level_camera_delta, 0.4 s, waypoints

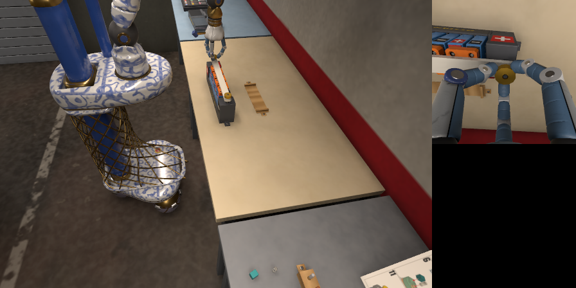R 10 616 1106, 0 100 -1, 25 1 97, 23, tips 0 -18 146, 19 8 146, -17 10 146. Base. Camera 1607, 2 75 66, 100 -3 0

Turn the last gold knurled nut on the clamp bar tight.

R502500502501600498485t500511496i483497493m510493495 B500500500
